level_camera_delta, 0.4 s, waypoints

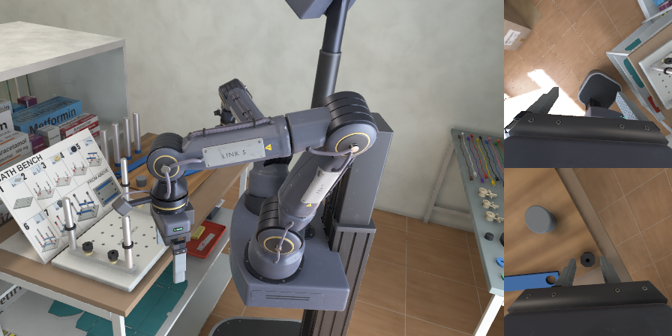R -66 851 1773, -9 99 8, 71 0 70, 46. L -119 552 631, 0 100 0, -44 0 90, 110. Base. Camera 1618, 4 47 88, 100 -8 0

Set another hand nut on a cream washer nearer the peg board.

R500520499500500500500 L500500500 B500500500
